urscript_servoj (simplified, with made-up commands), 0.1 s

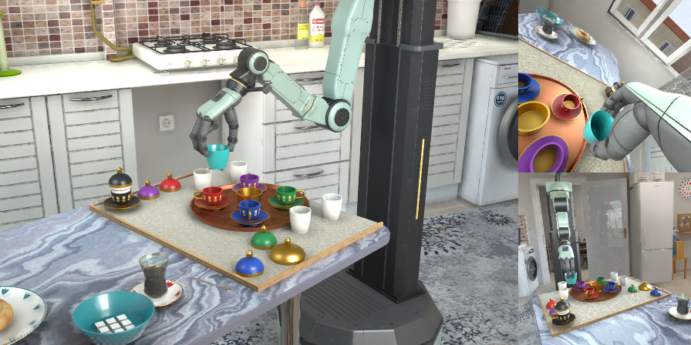R joints 0 5 125 -2 -92 2, 566 10 145, 1 -1 -100, 100 -5 1, 60, tips 19 17 149, 31 96 150, 8 95 150, -13 51 68. Torso joints 616. Base. Camera 1379 1518 671, -50 -80 -33, -85 53 0
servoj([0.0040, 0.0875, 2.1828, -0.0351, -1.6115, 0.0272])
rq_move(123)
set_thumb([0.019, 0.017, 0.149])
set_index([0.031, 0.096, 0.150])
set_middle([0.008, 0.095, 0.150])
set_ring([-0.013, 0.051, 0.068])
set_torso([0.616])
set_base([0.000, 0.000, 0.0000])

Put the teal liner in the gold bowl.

servoj([-0.1255, 0.0710, 2.1896, -0.0821, -1.6047, 0.1040])
rq_move(155)
set_thumb([0.019, 0.028, 0.148])
set_index([0.030, 0.090, 0.150])
set_middle([0.008, 0.090, 0.149])
set_base([0.000, 0.000, -0.0001])
